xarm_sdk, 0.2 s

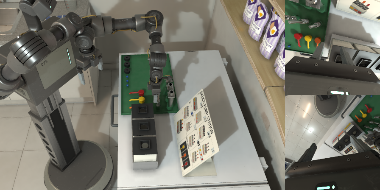R 313 49 542, 0 0 -100, 0 100 0, 110. L 479 353 215, 0 -1 -100, 62 -79 1, 52. Base. Camera 1050 -587 1434, -39 55 -74, 82 58 0
right.set_servo_cartesian([312.6, 49.1, 542.2, -180.0, 0.0, -179.9])
right.set_gripper_position(850)
left.set_servo_cartesian([478.6, 352.7, 215.2, 179.5, 0.2, 38.2])
left.set_gripper_position(399)
base.move(0.0, 0.0, 0.0)

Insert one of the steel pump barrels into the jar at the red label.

right.set_servo_cartesian([313.0, 48.3, 542.4, -180.0, 0.0, -180.0])
left.set_servo_cartesian([492.7, 404.2, 209.0, 180.0, -0.4, 38.2])
